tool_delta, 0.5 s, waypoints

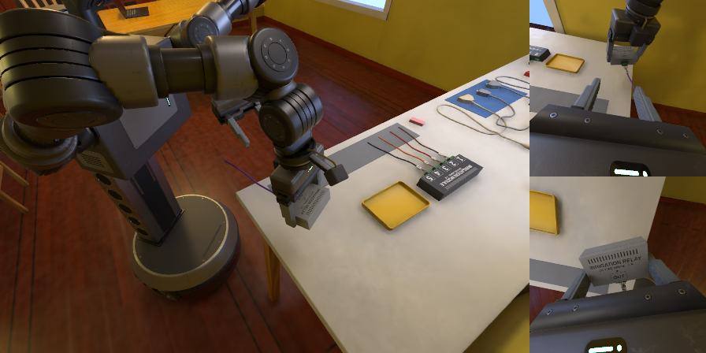R 61 416 319, 16 99 -4, -59 6 -81, 90. L -31 355 476, 53 41 -74, -83 8 -55, 60. Camera 556, -3 72 69, 100 5 0

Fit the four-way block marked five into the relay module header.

R518494530506489430490 L500500500500500500500
